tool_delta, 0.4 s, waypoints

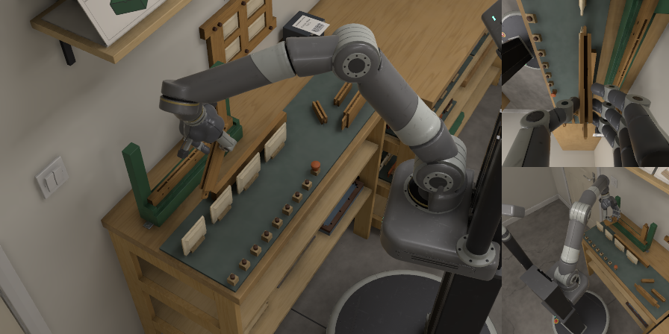R -149 1233 1188, 21 91 36, -83 -3 55, 14, tips 0 -20 176, 30 18 178, 0 17 178, -30 17 179. Base. Camera 1505, -4 75 66, 100 5 0

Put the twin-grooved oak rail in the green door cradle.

R461565477497464498486t500522490i500489496m500488496r500485494 B500500499
